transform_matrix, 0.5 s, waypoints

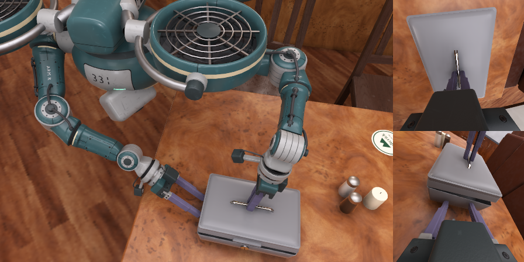R 314 271 32, 20 85 -49, 95 -4 32, 50. L 317 406 104, 13 -16 -98, 99 -2 13, 8. Camera 673 333 854, -59 -11 -80, -19 98 0
right matrix: -0.251 0.947 0.200 0.314 0.527 -0.040 0.849 0.271 0.812 0.319 -0.489 0.032; gripper: 0.050
left matrix: 0.043 0.991 0.129 0.317 0.987 -0.022 -0.162 0.406 -0.158 0.135 -0.978 0.104; gripper: 0.008

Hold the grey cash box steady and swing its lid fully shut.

right matrix: -0.252 0.948 0.196 0.312 0.524 -0.036 0.851 0.273 0.813 0.317 -0.488 0.032
left matrix: 0.043 0.995 0.087 0.321 0.988 -0.030 -0.155 0.406 -0.151 0.092 -0.984 0.095; gripper: 0.024
